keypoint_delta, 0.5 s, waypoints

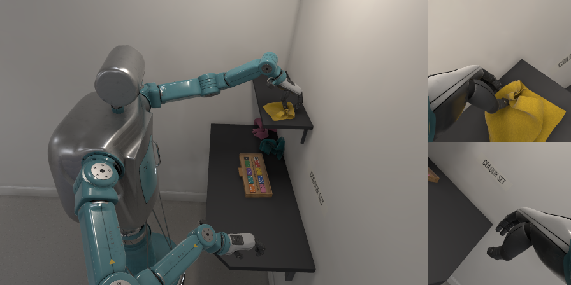R 139 839 471, 33 94 5, 93 -34 14, 42, tips 15 18 124, 21 75 125, 4 75 125. L 337 563 967, 7 100 0, -100 7 2, 13, tips 15 -33 124, 21 -62 125, 4 -62 125. Base. Camera 961, 2 61 79, 100 -3 0

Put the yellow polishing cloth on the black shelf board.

Rt500500500i500500500m500500500 L504498500506499499496499500t501493498i500503499m500500499 B500500500
